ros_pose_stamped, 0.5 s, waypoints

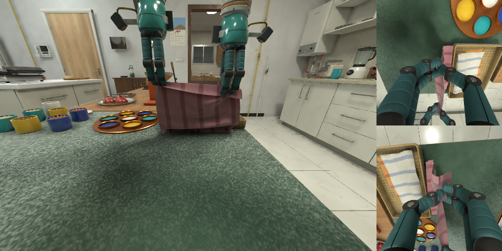R 536 -100 147, 6 0 -100, -100 0 -6, 0, tips 0 1 142, 12 13 144, -12 11 145. L 527 72 168, 6 -1 -100, 100 0 6, 0, tips 0 5 141, 12 -3 143, -12 -2 144. Base. Head 0 22. Camera 190 0 182, 93 0 -38, 0 -100 0
right_pose: {position: {x: 0.5365, y: -0.1004, z: 0.1469}, orientation: {x: -0.707, y: 0.706, z: -0.023, w: 0.020}}
right_gripper: {position: 0.0000}
right_thumb: {thumb_x: 0.0000, thumb_y: 0.0011, thumb_z: 0.1423}
right_index: {index_x: 0.0115, index_y: 0.0130, index_z: 0.1435}
right_middle: {middle_x: -0.0115, middle_y: 0.0109, middle_z: 0.1450}
left_pose: {position: {x: 0.5272, y: 0.0721, z: 0.1680}, orientation: {x: 0.707, y: 0.706, z: 0.019, w: 0.025}}
left_gripper: {position: 0.0000}
left_thumb: {thumb_x: 0.0000, thumb_y: 0.0050, thumb_z: 0.1408}
left_index: {index_x: 0.0115, index_y: -0.0029, index_z: 0.1431}
left_middle: {middle_x: -0.0115, middle_y: -0.0019, middle_z: 0.1443}
base: {forward: 0.0000, left: 0.0000, turn_left: 0.000}
head: {pan: -0.002, tilt: 0.385}

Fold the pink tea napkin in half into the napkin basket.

right_pose: {position: {x: 0.5001, y: -0.1002, z: 0.1113}, orientation: {x: -0.707, y: 0.706, z: -0.028, w: 0.026}}
right_thumb: {thumb_x: 0.0000, thumb_y: 0.0265, thumb_z: 0.1228}
right_index: {index_x: 0.0115, index_y: -0.0035, index_z: 0.1355}
right_middle: {middle_x: -0.0115, middle_y: -0.0129, middle_z: 0.1331}
left_pose: {position: {x: 0.4875, y: 0.0730, z: 0.1287}, orientation: {x: 0.707, y: 0.707, z: 0.022, w: 0.027}}
left_thumb: {thumb_x: 0.0000, thumb_y: -0.0159, thumb_z: 0.1275}
left_index: {index_x: 0.0115, index_y: 0.0130, index_z: 0.1342}
left_middle: {middle_x: -0.0115, middle_y: 0.0182, middle_z: 0.1330}
head: {pan: 0.000, tilt: 0.383}
